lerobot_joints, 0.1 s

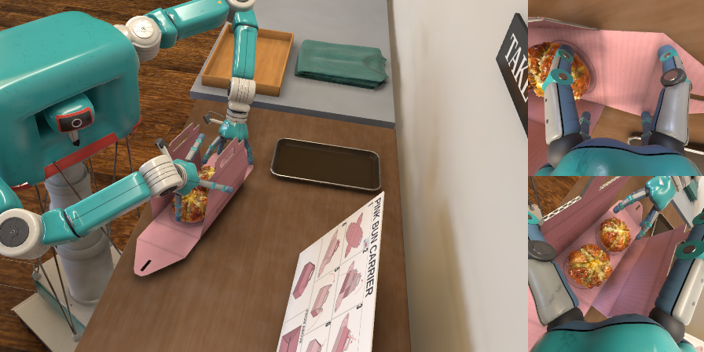R joints 66 15 -47 83 94 -73 47, 401 116 144, -30 70 -65, 93 36 -3, 126, tips 0 -105 99, 104 0 100, 0 104 100, -104 0 100. L joints 62 96 -86 130 -90 42 -163, 331 329 31, 11 -34 -94, -87 42 -25, 126, tips 0 73 123, 73 0 123, 0 -73 123, -73 0 123. Torso joints 403. Base. Camera 1077 -527 975, -44 61 -66, 77 63 8
{"right_j1.pos": 65.6, "right_j2.pos": 14.6, "right_j3.pos": -47.2, "right_j4.pos": 83.4, "right_j5.pos": 94.0, "right_j6.pos": -73.0, "right_j7.pos": 47.2, "right_grip.pos": 100, "right_thumb_x.pos": 0.0, "right_thumb_y.pos": -105.1, "right_thumb_z.pos": 98.7, "right_index_x.pos": 103.8, "right_index_y.pos": 0.0, "right_index_z.pos": 100.5, "right_middle_x.pos": 0.0, "right_middle_y.pos": 104.3, "right_middle_z.pos": 99.9, "right_ring_x.pos": -103.8, "right_ring_y.pos": 0.0, "right_ring_z.pos": 100.5, "left_j1.pos": 61.9, "left_j2.pos": 95.6, "left_j3.pos": -86.1, "left_j4.pos": 130.5, "left_j5.pos": -89.9, "left_j6.pos": 42.0, "left_j7.pos": -163.2, "left_grip.pos": 100, "left_thumb_x.pos": 0.0, "left_thumb_y.pos": 72.8, "left_thumb_z.pos": 122.5, "left_index_x.pos": 73.2, "left_index_y.pos": 0.0, "left_index_z.pos": 123.0, "left_middle_x.pos": 0.0, "left_middle_y.pos": -72.9, "left_middle_z.pos": 122.9, "left_ring_x.pos": -72.6, "left_ring_y.pos": 0.0, "left_ring_z.pos": 123.2, "t1.pos": 402.7, "forward.pos": 0.0, "left.pos": 0.0, "turn_left.pos": 0.0}

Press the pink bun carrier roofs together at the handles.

{"right_j1.pos": 65.9, "right_j2.pos": 16.2, "right_j3.pos": -47.2, "right_j4.pos": 87.9, "right_j5.pos": 91.3, "right_j6.pos": -70.1, "right_j7.pos": 53.1, "right_grip.pos": 100, "right_thumb_x.pos": 0.0, "right_thumb_y.pos": -106.0, "right_thumb_z.pos": 97.6, "right_index_x.pos": 104.9, "right_index_y.pos": 0.0, "right_index_z.pos": 98.7, "right_middle_x.pos": 0.0, "right_middle_y.pos": 107.3, "right_middle_z.pos": 95.4, "right_ring_x.pos": -104.9, "right_ring_y.pos": 0.0, "right_ring_z.pos": 98.7, "left_j1.pos": 60.4, "left_j2.pos": 95.7, "left_j3.pos": -86.7, "left_j4.pos": 129.7, "left_j5.pos": -89.2, "left_j6.pos": 39.0, "left_j7.pos": -165.9, "left_grip.pos": 100, "left_thumb_x.pos": 0.0, "left_thumb_y.pos": 69.9, "left_thumb_z.pos": 124.2, "left_index_x.pos": 73.1, "left_index_y.pos": 0.0, "left_index_z.pos": 123.1, "left_middle_x.pos": 0.0, "left_middle_y.pos": -73.6, "left_middle_z.pos": 122.8, "left_ring_x.pos": -67.9, "left_ring_y.pos": 0.0, "left_ring_z.pos": 125.5, "t1.pos": 401.0, "forward.pos": 0.0, "left.pos": 0.0, "turn_left.pos": 0.0}
